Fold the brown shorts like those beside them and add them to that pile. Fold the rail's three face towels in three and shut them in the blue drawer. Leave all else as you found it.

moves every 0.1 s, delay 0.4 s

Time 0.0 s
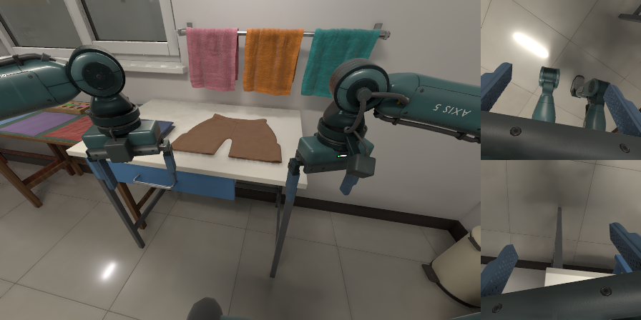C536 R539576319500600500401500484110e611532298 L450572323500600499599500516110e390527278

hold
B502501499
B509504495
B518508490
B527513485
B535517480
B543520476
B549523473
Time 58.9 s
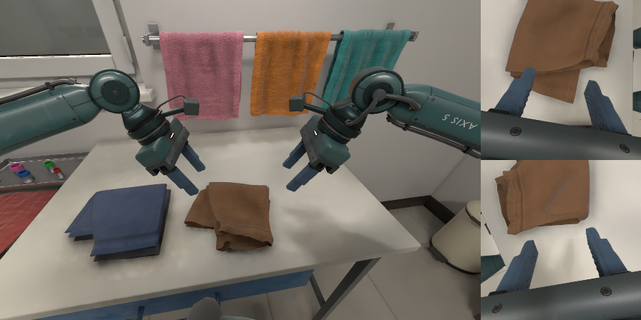C536 R525573330455589507506495600059e616541293 L478573327546589503495505400060e392539282

hold
hold
hold
hold
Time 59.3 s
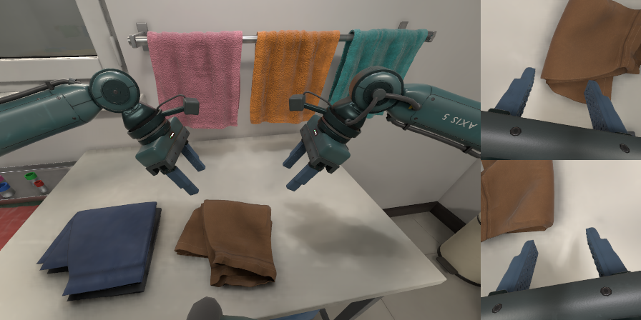C536 R525573330455589507506495600059e616541293 L478573326546589502495505400060e392539282

hold
R493504498499500500503 L502504501
R485509497499501500505 L505509503499501500503
R477514495498502500500 L507514504498502500500
R473516494498502501500 L508517505497502500505
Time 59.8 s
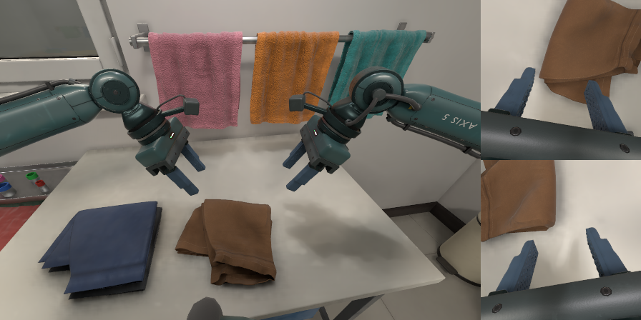C536 R525573330455589507506495600059e616541293 L478573327546589502495505400060e392539282

R473517494498501501500 L508517505497502501500
R477515495498501500500 L508515505498502501500
R482511496498502500500 L506511503
R487507497499501501503 L504507502499501500500
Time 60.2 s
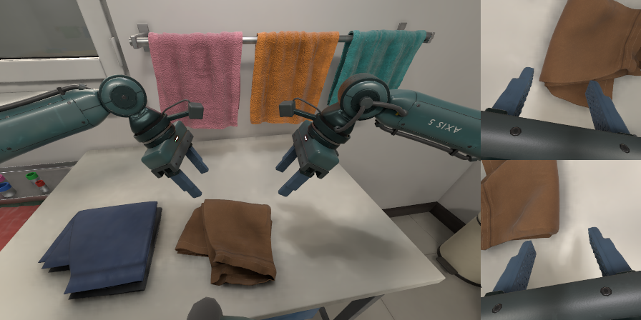C536 R520577328455589506507496600064e613542297 L479576328546589501494504400063e393540284

R493504498 L502504501
R499501499500500500500
hold
hold
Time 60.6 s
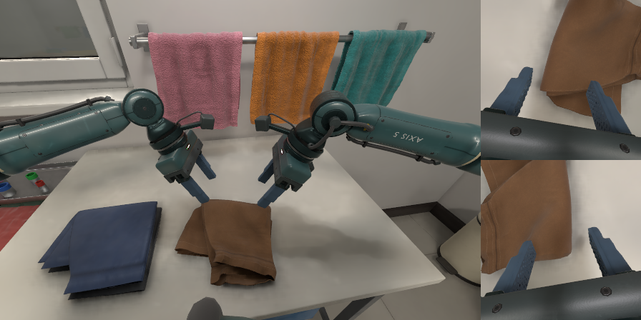C536 R510583326455589505509500600064e607545303 L483583329545589497491501400066e397543287

hold
hold
R499501500 L500501500
R499504500499501500500 L501503500499501500500
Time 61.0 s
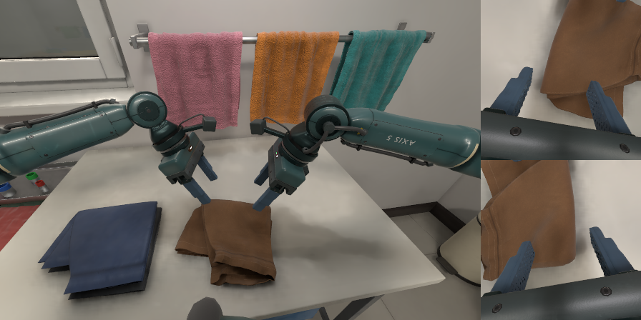C536 R509584325455589504509500600067e606545303 L483584330545589496490500400066e398544287

R498506500499502500500 L501505500
R498506500499502500500 L502506500499502500503
R498505499499502500500 L502506500499502500500
R498505499499502500500 L501506500499502500500
R498506499499502500500 L501505500499501500500
R498506500 L501505500499501500500
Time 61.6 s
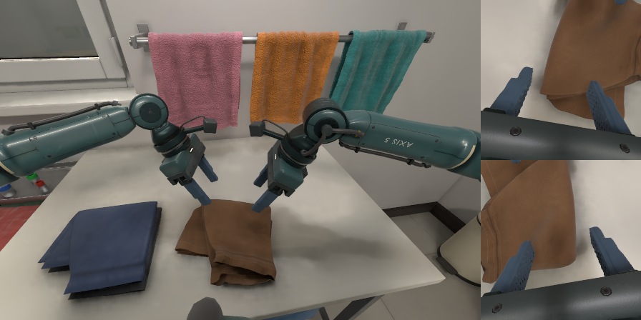C536 R508585325455589504511501599067e605546304 L483585330545589494489499401066e398545287

R499506500499501501500 L502506500499502500500
R499506500499502501500 L501506500499502500500
R500506500499502500500 L501506500499502500500
R499506499499501500500 L500506500499501500500
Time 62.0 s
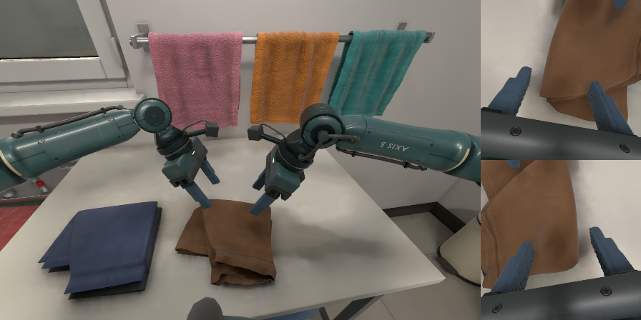C536 R507588325455589504514502599067e605547304 L484588330545589492487498401069e399546288

R499506500499501500500 L500506500499501500500
R500506500499502500500 L500505500499501500500
R500505500 L500505500499501500500
R500505500499501500500 L501506500
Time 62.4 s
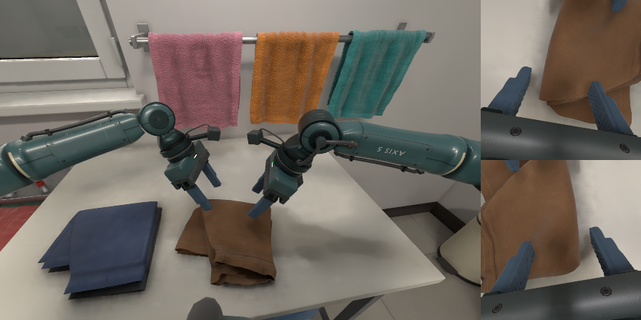C536 R507590325455589504516504599067e605548304 L484590330545589489484496401069e400548289

R500506500 L501506500500501500500
R500506500 L500505500
R500506499 L500505500
R500506499 L500505500e501498501
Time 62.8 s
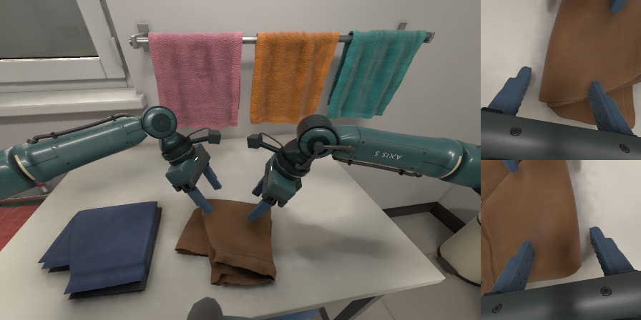C536 R507593325455589503518505598067e605549304 L484593330544589488483495402069e401549289

R500506500 L500505500
R500506500 L500505500
R500506500 L500506500
R500506500 L500505500
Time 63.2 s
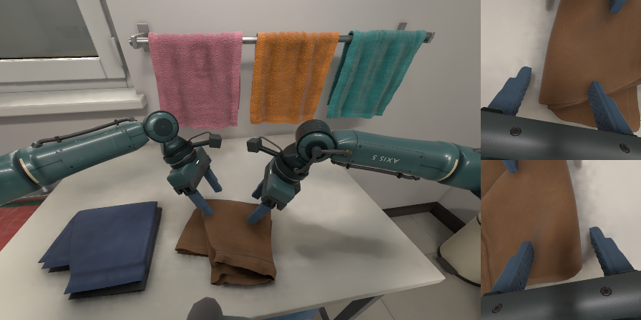C536 R507595324455589503518506598067e605550304 L485595330544589487482495402069e401550289

R500506500 L500505500
R500506500 L500506499
R500506500 L500506499
R500506500e500499500 L500505500
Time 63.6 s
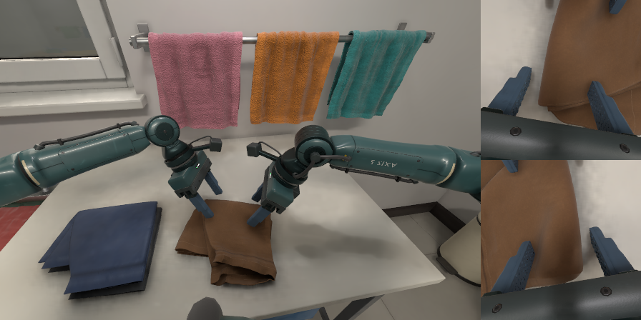C536 R507598324455589503518506598067e605551304 L485597330544589487482495402069e401550289

R500504500 L500503500
L500502500
hold
hold
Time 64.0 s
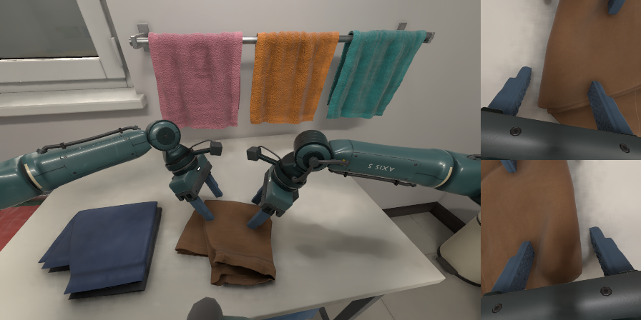C536 R507600324455589503518506598067e605552303 L485599329544589487482495402069e401551289

hold
R500501500
R499502500 L501501500
R499503500 L501503500
R499503500 L502504499
R499502500 L502503499
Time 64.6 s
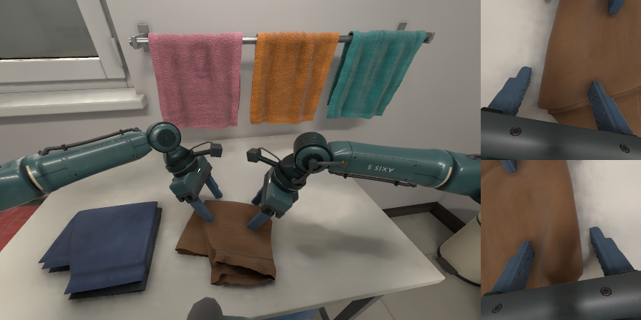C536 R507601324455589503518506598067e605552303 L485600329544589487482495402069e401552289

R499502500
L501502500
R499502500 L501503500
hold
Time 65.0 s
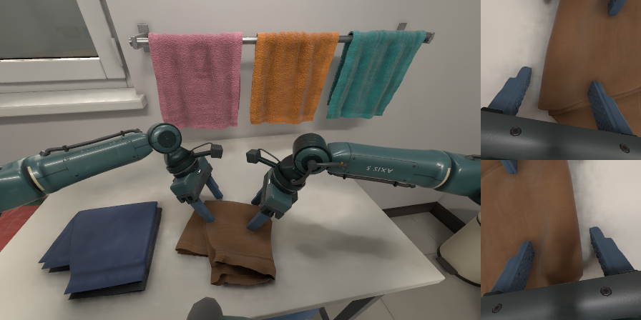C536 R506602324455589503518506598067e605552304 L485601329544589487482495402069e401552289

R499503500
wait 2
R499502501501500500495 L500502500500500500493
R499502500 L500502499
R499503499501500500489 L500502499500500500490
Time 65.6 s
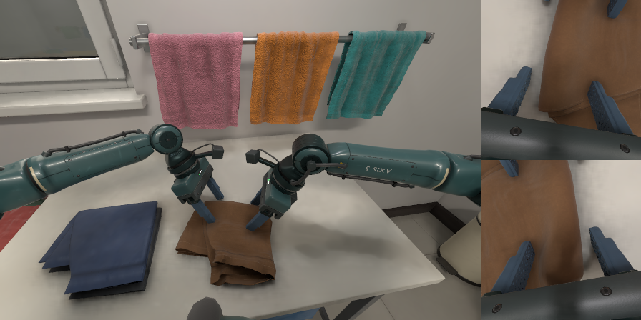C536 R506602324454589503518506598067e604553304 L485601329544589487482495402069e402552289

R499503498 L500503499
R500503499500501500493 L500503498501499500493
R500503498 L499503498
R500503499501501499492 L499503498500500500493
R499503499501500499500 L500503497
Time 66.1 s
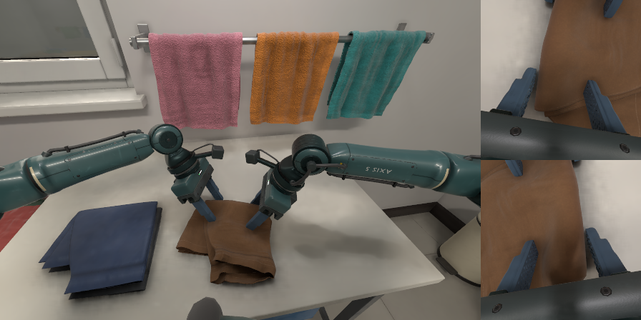C536 R506602324454589503517506598056e604553304 L485601329544589486482494402056e402553289

R499503499501500499493 L500503498500500500493
R500503498 L499503498
R500504498500500500493 L499504498501500500493
R500504498 L499504497
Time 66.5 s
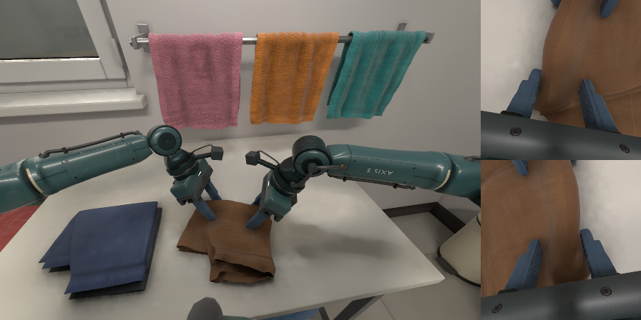C536 R506602323454589503518506598043e604553304 L485601328544589487482494402043e401553289

R500503498500500499493 L499504497500500501493
R500504497 L499504497
R500504498500500499492 L499504497500500500491
R500504497 L499504497
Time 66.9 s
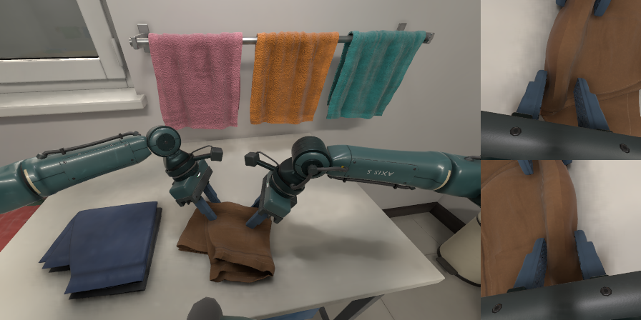C536 R505602322454589503518506598031e604553304 L485601327545589487482495402032e400553288

R500504497500500500491 L499504497500500501492
R500504497 L499504496
R500504497500500499492 L499505495499500501493
R500504497 L498504496
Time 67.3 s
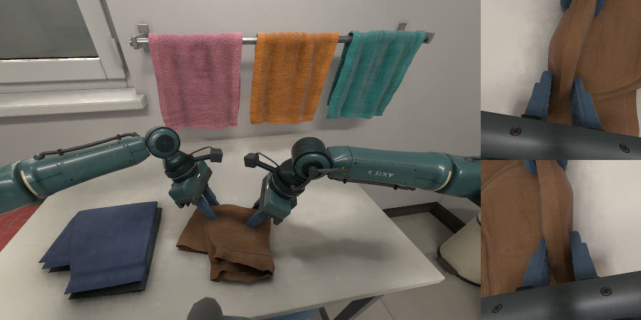C536 R505601321454589503518505598020e604553304 L485601326545589487482495402019e399553288

R500504496499500499494 L498504496499500500494
R500504496499501499494 L499505496499500501494
R500504496499501499494 L499504496499500501494
L499504496
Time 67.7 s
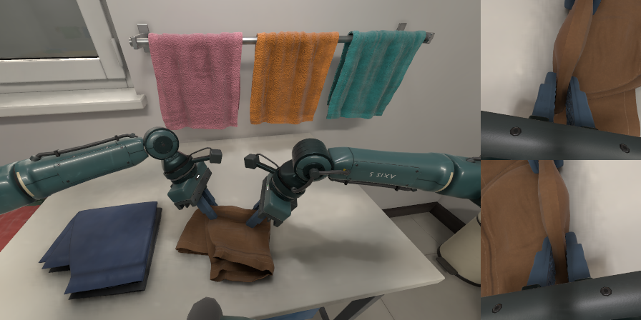C536 R505601320454589504518505598013e605553304 L485601325545589488482496402013e399553287

hold
hold
hold
hold
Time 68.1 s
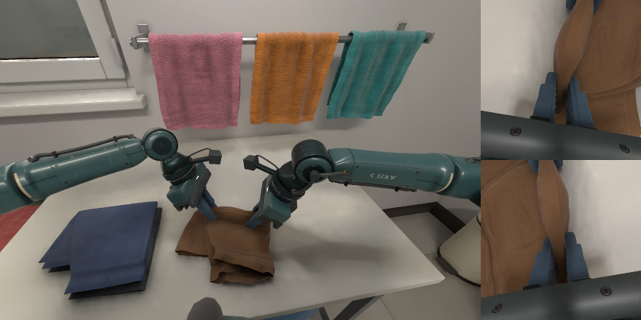C536 R505601319454589504519505598012e604553304 L485601324545589488483495402012e398553287

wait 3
R500499498 L499499498500501501500
R500493498500499499500 L499493498
R500485498 L499486498
R500479498501500500500 L499480498501500500495
R500477497501500500500 L499477498502500500495
R500477497502499500500 L499478496502500500495
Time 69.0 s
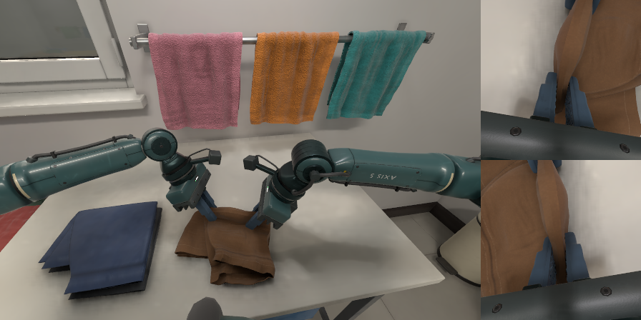C536 R505601318455589504518505598012e604552304 L485600323544589487482495402011e398552287

R499478496 L499478495
R499478494502499499500 L499479493501499500500
R498480493 L499481493502499500500
R498484493 L499484493
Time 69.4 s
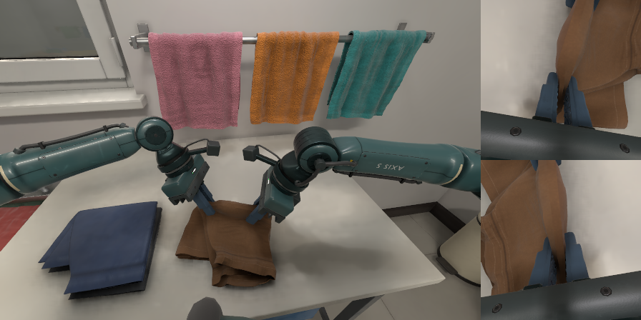C536 R505593317455589504518504598011e604549304 L484593322544589489482496402009e397549286

R499488494501500500500 L499488494
R499492496 L499491495e496493498
R499495498
R500498499
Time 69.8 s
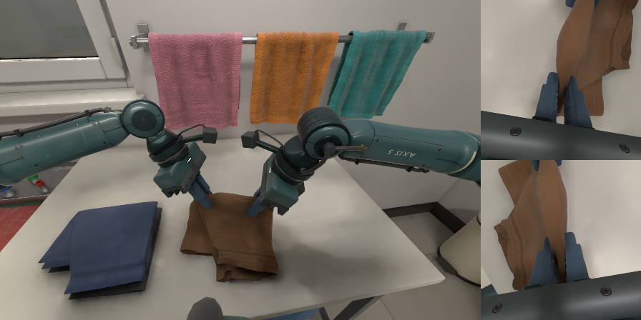C536 R504583315456589506516501599011e603545305 L484583319544589492483499401009e395544285

hold
hold
hold
R500490497500499500500 L500489497501499500500
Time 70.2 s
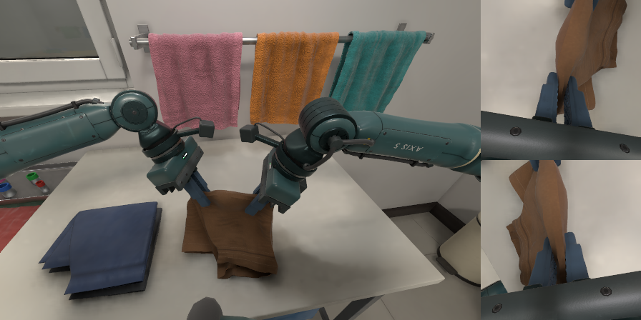C536 R504581313456589507516500599011e603544306 L483580318544589492483499401009e394543285

R500479494 L500478493
R499468490501498501500 L499468489501498500500
R497463487501498501500 L498464486500498499500
R496465486500498500500e494479503 L496464485500498499500
R493469485500497500500 L493469483500497499500e492482490
